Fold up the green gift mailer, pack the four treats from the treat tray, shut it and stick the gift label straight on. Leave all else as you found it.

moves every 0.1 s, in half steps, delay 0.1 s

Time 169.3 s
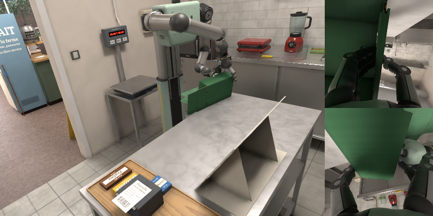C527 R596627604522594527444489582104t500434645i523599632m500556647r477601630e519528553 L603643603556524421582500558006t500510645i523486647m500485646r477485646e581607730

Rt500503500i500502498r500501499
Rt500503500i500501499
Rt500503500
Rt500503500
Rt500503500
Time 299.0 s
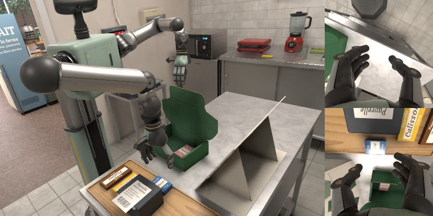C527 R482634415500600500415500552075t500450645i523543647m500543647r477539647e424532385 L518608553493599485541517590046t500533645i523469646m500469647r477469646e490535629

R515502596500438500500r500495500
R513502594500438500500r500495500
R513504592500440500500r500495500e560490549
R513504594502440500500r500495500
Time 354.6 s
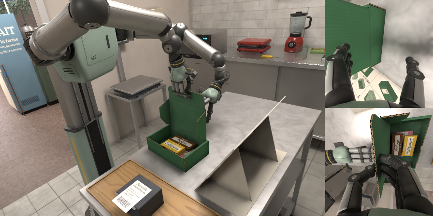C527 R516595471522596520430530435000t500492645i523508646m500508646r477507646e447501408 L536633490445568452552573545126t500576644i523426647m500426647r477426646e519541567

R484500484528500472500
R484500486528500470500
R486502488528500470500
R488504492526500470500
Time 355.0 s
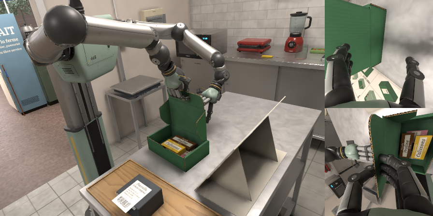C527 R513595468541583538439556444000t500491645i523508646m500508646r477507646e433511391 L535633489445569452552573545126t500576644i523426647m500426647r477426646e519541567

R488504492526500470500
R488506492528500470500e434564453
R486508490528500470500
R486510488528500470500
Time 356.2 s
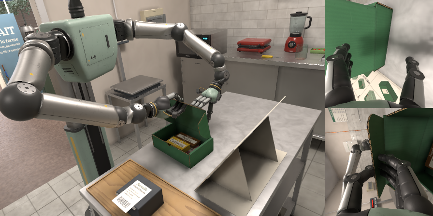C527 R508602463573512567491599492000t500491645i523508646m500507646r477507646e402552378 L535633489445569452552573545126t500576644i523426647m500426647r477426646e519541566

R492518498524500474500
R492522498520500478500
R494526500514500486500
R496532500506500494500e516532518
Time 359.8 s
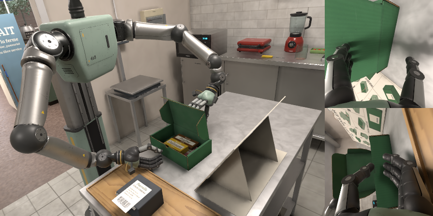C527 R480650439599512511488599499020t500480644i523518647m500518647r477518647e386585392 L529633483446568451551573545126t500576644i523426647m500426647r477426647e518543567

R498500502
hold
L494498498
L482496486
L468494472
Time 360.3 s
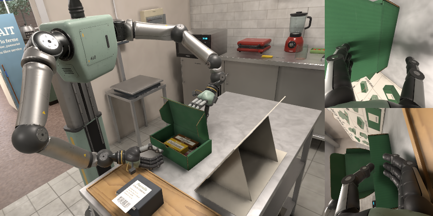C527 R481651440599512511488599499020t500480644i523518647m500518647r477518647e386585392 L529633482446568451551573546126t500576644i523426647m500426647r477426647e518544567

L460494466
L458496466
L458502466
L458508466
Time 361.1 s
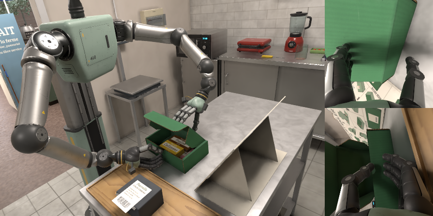C527 R480651439599512511488599499020t500480644i523517647m500518647r477518647e386585392 L513636468446568451551573546126t500576644i523427647m500426647r477426647e517549563

L476516484m500499499
Li500499500
Ri500502500
L498500502
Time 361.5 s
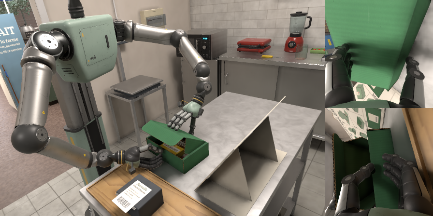C527 R480651439599512511488599499020t500480645i523517646m500518647r477518647e386585392 L510639465447570452552572547126t500576644i523425646m500425646r477426647e517550561

R494496498i500503501
R466492476500500500500 Lm500501501
R438480455500500502500 Li500501501
R436456453i500504501
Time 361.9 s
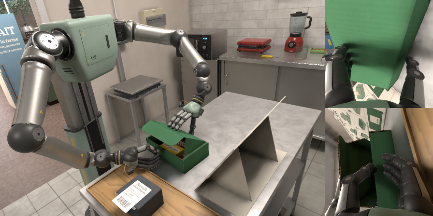C527 R477649436599512511488599499020t500480645i523516646m500518647r477518647e384583391 L510639465447570452552572547126t500576644i523424646m500425646r477425646e517550561

R458424468500500500500i500502501 Li500502501
R482406484i500499500
R496400496e472432468 Li500502500
R506400508e478438474
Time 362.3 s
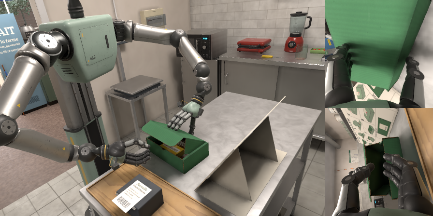C527 R469630430598514511486599499020t500480645i523519647m500518647r477518647e372566381 L509639465447570452552571547126t500576644i523426647m500426647r477425646e517550561

R514408516e480450482
R526430528e500476490
R536462536
R534498534
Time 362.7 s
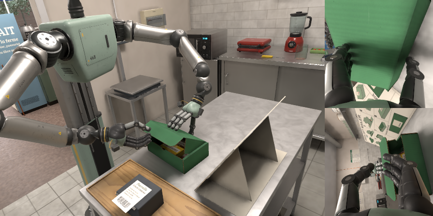C527 R474615435598514511487599498020t500480645i523518647m500518647r477518647e371560379 L509639465447570452552571547126t500576644i523426646m500426647r477425646e517550561

R524528526
R514544518502500492500 Lm500501500
R510550516502500484500 Lr500501500
R514548520502500478500 Li500501501
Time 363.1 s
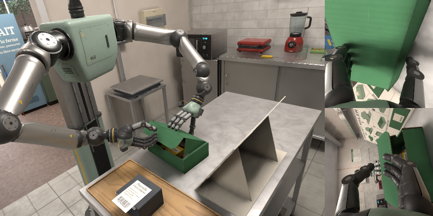C527 R478622439599510511490600499020t500480645i523518647m500518647r477517647e377567381 L509639465447570452552571547126t500576644i523426646m500426647r477425646e517550561

R520544526502500474500 Li500500501
R524530530502500474500r500502500e526578554 Li500499500m500499500
R524520530502500478500r500504501e512566550
R514508520502502488500r500505501e506540532 Lt500499501
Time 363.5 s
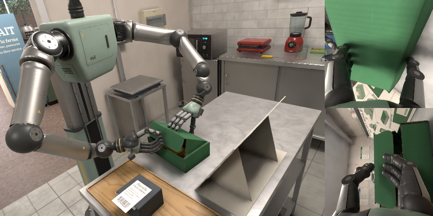C527 R483631444599490512510599501020t500480645i523518647m500518647r477514645e384586393 L510639465448570452552571547126t500577644i523426647m500426647r477426646e517550561

R506500510r500506502e504514514 Lt500498501
R502498506500500500500r500507502
Rr500508502 Lt500497501
R500500504 L494500500
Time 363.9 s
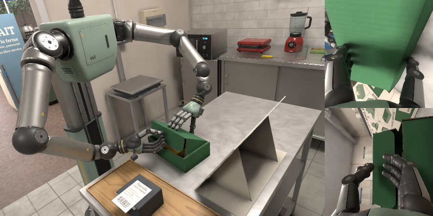C527 R484631445599488511512599501020t500480645i523518647m500518647r477515645e384588395 L510639465448570452552571547126t500577644i523426647m500426647r477426646e517549561

R500504504500500496500r500509503 L488500498504500496500t500497502i500501500m500501500
R498510502500500492500r500509503e494520518 L482502498506500494500
R498512502r500509503e490520518 L480502498506500494500t500496502
R498512502r500509503e490514512 L482504498506500494500
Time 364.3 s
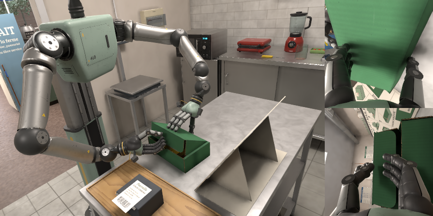C527 R483633445598484511516599502020t500480645i523518647m500518647r477517646e382591397 L508639465451574454555567550126t500579644i523426647m500426647r477426646e517548561

R498512502e492510510 L486504496508502494500t500494502
R498512500r500509503e492510510 L488504496508502494500t500493503
R498510500e490508510 L488502496506500494500t500493503
R498508498e490508508 L488502496506500494500t500492503m500499500
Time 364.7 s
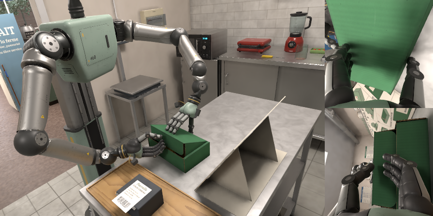C527 R483636444598484511516599502020t500480645i523518647m500518647r477518646e381592399 L508640464454578458558562552126t500578644i523426647m500426647r477426646e517547559

R496506498 L486502496506500494500i500499500
R496504496 L486502494506500494500t500492503
R494502494r500506502 L488502494506500494500t500492503
R494500494 L488502494508500492500t500492503
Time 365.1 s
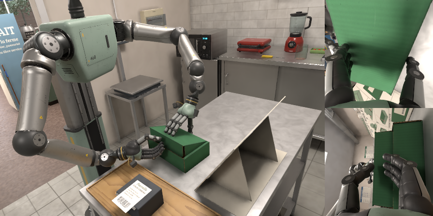C527 R481637443598484511516599502020t500480645i523518647m500518647r477521647e379593400 L507641464458582462561557555126t500577644i523425646m500425646r477426646e517546557

R494500496r500504501 L488504494508500492500i500501500m500501500
R494500496r500501501 L490504494508502492500
L490502496t500493503
Rr500497500 L492500498502500496500m500501501r500500501
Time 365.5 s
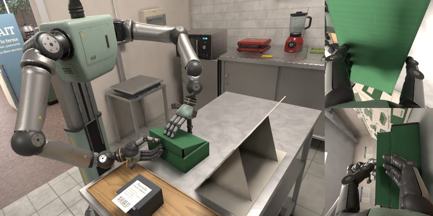C527 R480638442598485511515599501020t500480645i523518647m500518647r477524648e377593399 L506642463463586466564550558126t500575645i523426646m500425646r477426646e517545553

R502496502r500496499 Li500501501
Rr500495499
Rr500495499 Lt500495502m500502501
R500494502r500496499 L492500498i500502501
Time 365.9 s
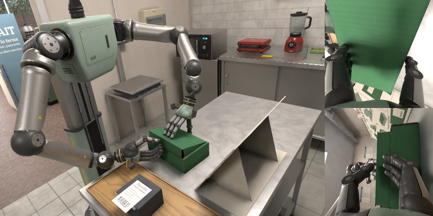C527 R480638442598485511515599501020t500480645i523518647m500518647r477521647e377593399 L506642463464587466564550558126t500574646i523425646m500425647r477425647e517544553

R490490492500500504500r500497499 L490504496506500494500
R478486480500500508500r500497499 L488508494512500488500t500496502r500501500
R470480472500500514500r500499500 L488510494516502484500m500502500
R468474470498500518500 L490512494516502484500t500498501
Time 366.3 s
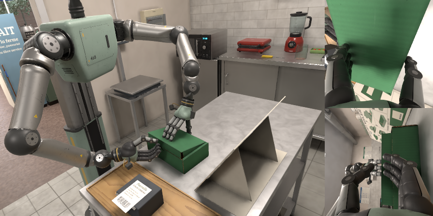C527 R477636439599489511511599501020t500480645i523518647m500518647r477517646e375589397 L505643462468590471567543561126t500573646i523426647m500426647r477426647e517544550

R468462468496500524500r500501500 L490512496516500482500t500499500i500502500m500502500
R466450466496500530500 L492512496516500482500i500501500
R466442466496500532500 L492512498514500484500t500500499
R466444468496498532500 L494512498514500484500t500501500m500499500
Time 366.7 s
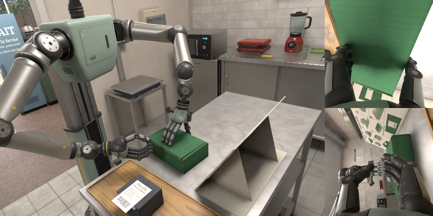C527 R470628431599509511492600499020t500480645i523518647m500518647r477518646e367573385 L504646461480596482571527565126t500573646i523428647m500428647r477426647e515542541

R478462480498498520500 L494508500510500488500t500501500i500499500
Lt500501500r500501500
R500498502 Lt500501499
hold
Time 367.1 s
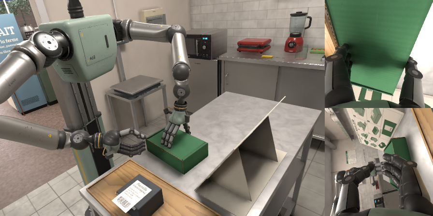C527 R466622428597521511480598498020t500480645i523518647m500518647r477518646e359557380 L504646461485598485572521566126t500574646i523425646m500425646r477425646e514541537

L496508502
Lt500501500r500503501
Lt500501500
Lm500502501r500503501
Li500502501r500503502
R502500504
Lr500504502
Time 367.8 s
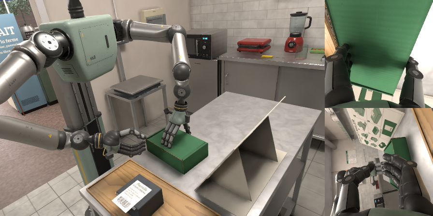C527 R466622428597520511480598498020t500480645i523518647m500518647r477518646e359557380 L504646460484598485572521566126t500576645i523425646m500426646r477425646e514541537

hold
hold
R506498488498490504500t500496500i500504500m500504500r500504500 L502482508t500497500i500504500m500504501r500505501
R512498474496480508500t500495500i500505500m500505500r500505500 L508452514t500493500i500507500m500507500r500508500e506462504
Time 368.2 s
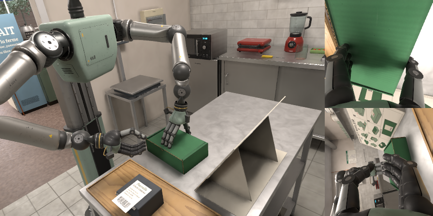C527 R467623427597521514479598497021t500480645i523519647m500519647r477519646e359555380 L504645461485598486573521566126t500575645i523427647m500427647r477427647e514540537

R514498468494476508500 L508422512t500491500i500509500m500510500r500509500e510444506
R512498470494476508500 L506412514t500490499i500510499m500510499r500509499
R510498470496476508500 L522434542506500494500t500490499i500510499m500510499r500509499
R512498468496476508500 L543462574510500490500t500492500i500510500m500510500r500510500
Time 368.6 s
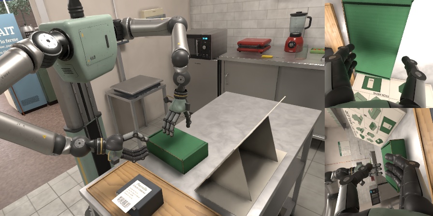C527 R469623421592527528475596490029t500476645i523523647m500523647r477523646e357548378 L506631463487598487573519566109t500565645i523438647m500438647r477438647e516531540

R514500470494476510500 L553476588512500488500t500493500i500510500m500511500r500511500
R516498470494476510500 L555480588512500488500t500494500i500511500m500511500r500511500
R514498470496476508500 L553480586512500488500t500493500i500512500m500512500r500511500e504466540
R514498468496476508500 L553478588512500488500t500492500i500512500m500511500r500511500
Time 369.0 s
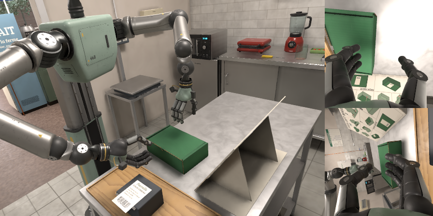C527 R472623414584534543471594482030t500475645i523523647m500523647r477523646e357544377 L517626482496600495574506567088t500557645i523451647m500451646r477451647e518524551

R512500470494476508500 L553478586512500488500t500491500i500512500m500512500r500512500
R514500472494476510500 L553480586512498488500t500491500i500512500m500512500r500512500
R514500470494476510500 L553480588512498488500t500490500i500512500m500512500r500512500
R514498470494476508500 L553480588512500488500t500490500i500512500m500512500r500512500e498478546
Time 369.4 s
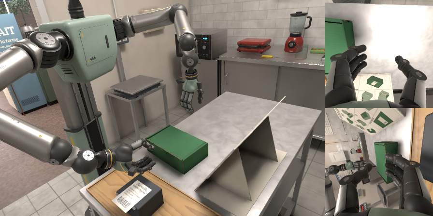C527 R475624406571542557469591473030t500475645i523523647m500523647r477523646e362544376 L531621502506600505573492568063t500547645i523466647m500467647r477466647e518517565

R514500472494476508500 L553480588512500488500t500490500i500512500m500512500r500512500e496478542
R514500472496476508500 L549480582510500490500t500490500i500512500m500512500r500512500e494478538
R508498484498484506500 L530486552506500494500t500489500i500512500m500512500r500512500
R502496496 Lt500488500i500510500m500507500r500511500
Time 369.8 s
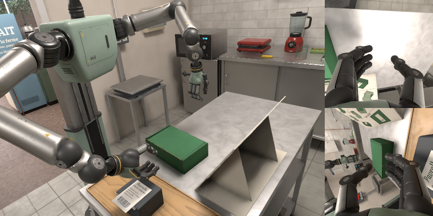C527 R478624401560546565469589466030t500475645i523523647m500523647r477523646e369545375 L540617517512599511572483567041t500538645i523478647m500479647r477478647e518513572

R498498502 Lt500488500i500505500m500505500r500506500
Lt500488500i500504500m500504500r500504500
Lt500487500i500502500
Lt500495500m500501500
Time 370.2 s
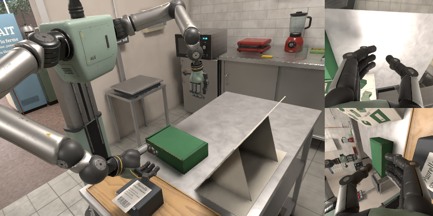C527 R477624400559546566469589466030t500475645i523523647m500523647r477523646e371545375 L540617518513598512572483567019t500523646i523486647m500486647r477486647e517512573

R500498504 L500500506t500492497i500505498m500505498r500505498
R500498506 L500500506t500497500i500501500m500501500r500500499
L500500506t500497500r500500499
Lt500492497i500503499m500503499r500503499
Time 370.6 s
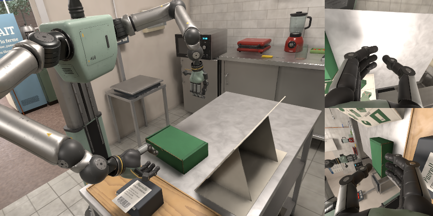C527 R478624401559547566469589466030t500475645i523523647m500523647r477523646e371545375 L541617518513598512572483567012t500517645i523489646m500488646r477489646e517512573

Lt500499500i500499500m500499500r500499501
Lt500498500i500500499m500501500
Lt500501501i500497501m500498501 B499497500
Lt500500501 B496487500
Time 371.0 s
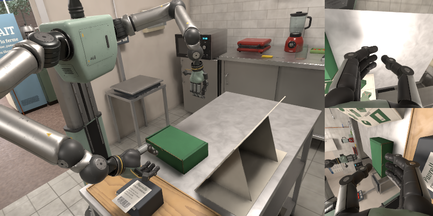C527 R478624401559547566469589466030t500475645i523523647m500523647r477523646e371545375 L541617518513598512572483567008t500515644i523489646m500489646r477488646e517513574

B491474500
Lm500499500 B487461500
L488492490502500498500 B483451499
B482446499
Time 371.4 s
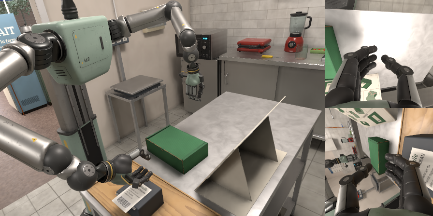C527 R467624389559547566469588465030t500475645i523523647m500523647r477523646e359545363 L530617507513599511572483567010t500515645i523487647m500487647r477487647e506512561

B481444499
B482447500
B484453500
B488462500
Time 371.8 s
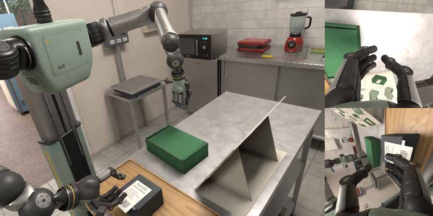C527 R449624371559546566469589466030t500475645i523523647m500523647r477523646e342545345 L512617488513598512572482567010t500515645i523487647m500487647r477487647e490513544

B492475499
B496489499
hold
hold
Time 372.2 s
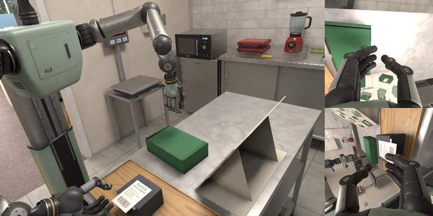C527 R444624365560546566469589466030t500475645i523523647m500523647r477523646e337545340 L507617483513598512573482566010t500515645i523487647m500487647r477487647e485513539

hold
hold
R492500494
hold
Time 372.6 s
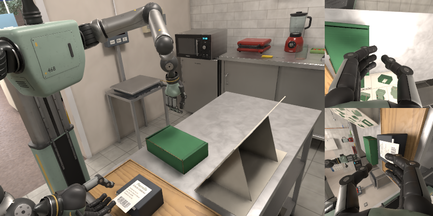C527 R445624367559547566469588465030t500475645i523523647m500523647r477523646e337545340 L508617484513598512573482567010t500515645i523487647m500487647r477487647e485513539

hold
hold
hold
R490524492510502490500
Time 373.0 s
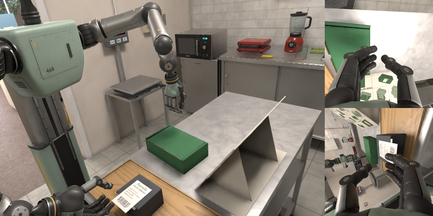C527 R444624366559547566469589466030t500475645i523523647m500523647r477523646e337545340 L508617483513598512573482566010t500515645i523487647m500487647r477487647e485512538

R478552478520502480500
R476564478526502476500
R486562488526502476500
R496558502524502478500
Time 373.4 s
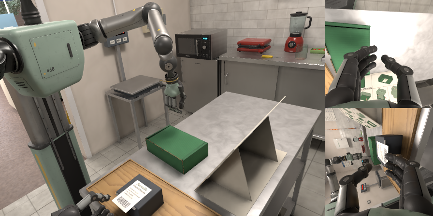C527 R441636362566525571483597482030t500475645i523523647m500523647r477523646e341559343 L508617483513598512573482566010t500515645i523487647m500487647r477487647e485512538

R506550514522502480500
R512528524514502486500
R516508528
R520498526
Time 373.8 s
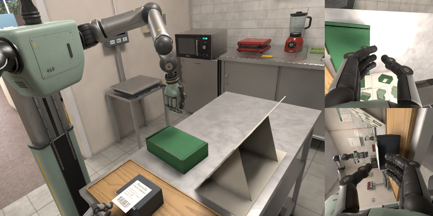C527 R444642365568510572493599493030t500475645i523523647m500523647r477523646e346572349 L508617483513598512573482567010t500515645i523487647m500487647r477487647e485512538

R522498526
R522498524
R520498524
R512498518
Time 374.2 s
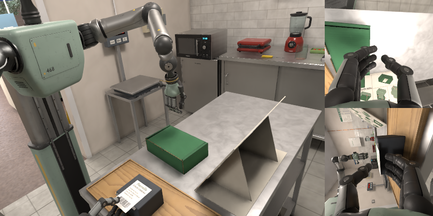C527 R449642370568510572493599493030t500475645i523523647m500523647r477523646e348573350 L508617483513598512573482566010t500515645i523487647m500487647r477487647e485512538

L498498502
hold
R498498502
hold
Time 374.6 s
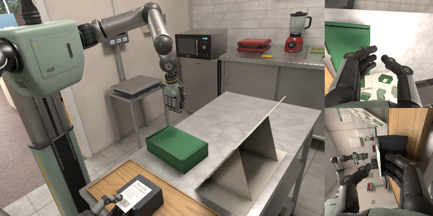C527 R449642371568510572493599493030t500475645i523523647m500523647r477523646e348573350 L508617483513598512573482566010t500515645i523487647m500487647r477487647e485512538

hold
Rt500503500i500496500m500497500r500497500
Rt500504500i500495500m500495500r500495500
Ri500495500
Rt500504500i500495500m500495500r500495500
Rt500504500i500495500m500495500r500495500
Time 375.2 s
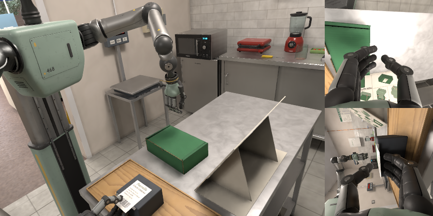C527 R449642371568510572493599493023t500479645i523519647m500519647r477519646e348573350 L508617483513598512573482566010t500515645i523487647m500487647r477487647e485512538

Rt500504500i500495500m500495500r500495500
Rt500504500i500494500m500495500r500495500
Rt500504500i500494500m500495500r500495500
Rt500504501i500494500m500495500r500495500
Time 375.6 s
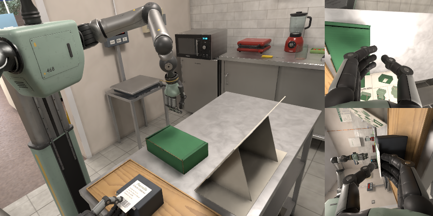C527 R449642371568510572493599493013t500483644i523513647m500513647r477513647e348573350 L508617483513598512573482566010t500515645i523487647m500487647r477487647e485512538

Rt500504501i500494500m500495500r500495500
Rt500504500i500494500m500495500r500495500
Rt500505500m500495500r500495500
Rt500506500m500496500r500496500
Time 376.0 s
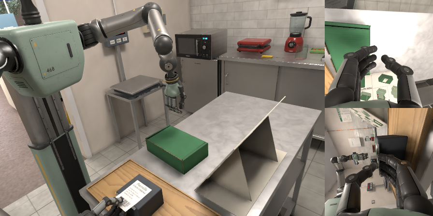C527 R449642371568510572493599493003t500487645i523506647m500508647r477507647e348573350 L508617483513598512573482566010t500515645i523487647m500487647r477487647e485512538

Rt500505500
Rt500501500m500499500r500499500
Rt500505498i500497499m500496499r500498499
Rt500509495i500494497m500493497r500496498
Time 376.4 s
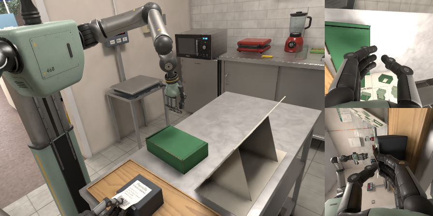C527 R449642371568510572493599493000t500490646i523504647m500506647r477505647e348573350 L508617483513598512573482566010t500515645i523487647m500487647r477487647e485512538

Rt500512494i500493497m500492496r500494497
hold
Rt500511495i500496499m500490496r500496499
hold
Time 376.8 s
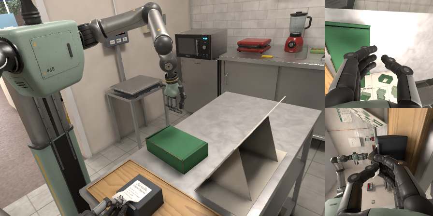C527 R449643371568510572493599493000t500493644i523498644m500507647r477499644e348573350 L508617483513598512573482566010t500515645i523487647m500487647r477487647e485512538

Rt500509496m500489496
hold
Rm500488495
Rt500509496
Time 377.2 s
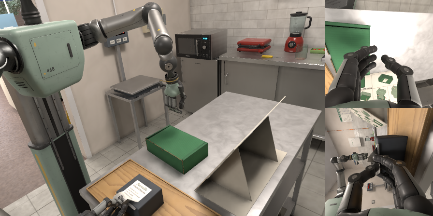C527 R449642371568510572493599493000t500493644i523496644m500507647r477498644e348573350 L508617483513598512573482566010t500515645i523487647m500487647r477487647e485512538

R498496500
hold
Ri500499500m500487495r500499500
hold
